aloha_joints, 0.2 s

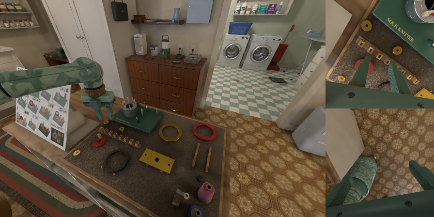R joints 145 76 -108 119 158 -132 93, 402 -363 232, -1 0 -100, 0 -100 0, 110. L joints 125 77 -112 105 128 -107 85, 469 433 112, 1 0 -100, 40 -91 0, 36. Torso joints 222. Base. Camera 198 36 469, 73 33 -60, 41 -91 0
[2.185, 1.343, -1.946, 1.838, 2.235, -1.860, 1.485, 0.32, 2.529, 1.324, -1.892, 2.085, 2.761, -2.301, 1.621, 1.00, 0.222, 0.000, 0.000, 0.000]

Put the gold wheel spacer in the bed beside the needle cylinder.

[2.160, 1.507, -1.937, 1.985, 2.188, -1.883, 1.356, 0.32, 2.529, 1.324, -1.892, 2.085, 2.761, -2.301, 1.622, 1.00, 0.222, 0.000, 0.000, 0.000]
